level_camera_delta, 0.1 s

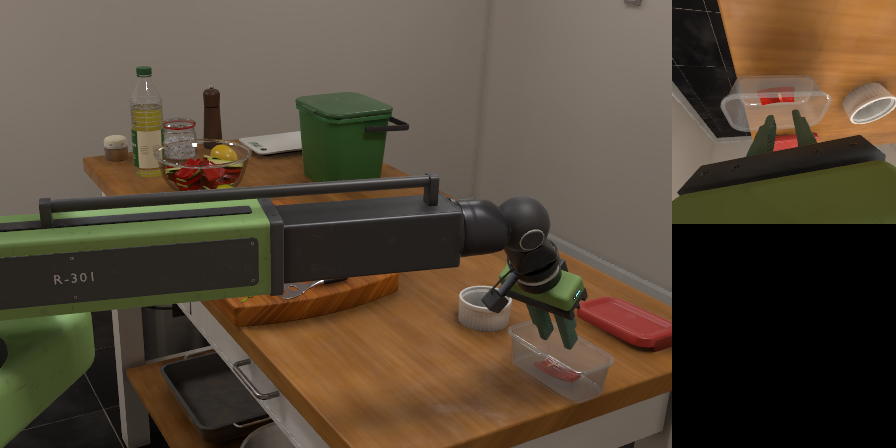R 348 612 1144, 38 84 39, -72 0 69, 30. Camera 1585, 1 36 93, 100 -2 0

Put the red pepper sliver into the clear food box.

R499470500501500499500
